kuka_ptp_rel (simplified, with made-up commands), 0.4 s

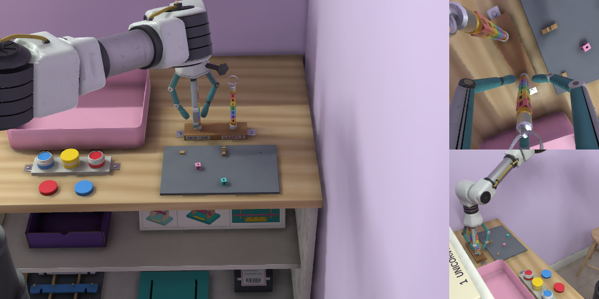R joints 76 7 -112 61 89 -63 -107, 651 -5 53, 0 0 -100, -96 28 0, 34, tips 0 -24 199, 21 12 199, -20 12 199. Torso joints 499. Base. Camera -436 -1002 1231, 58 48 -66, 63 -78 -2

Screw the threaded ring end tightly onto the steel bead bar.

PTP_REL {A1 1.38, A2 1.69, A3 0.44, A4 2.59, A5 0.03, A6 -0.86, A7 0.54}
GRIP(33.7)
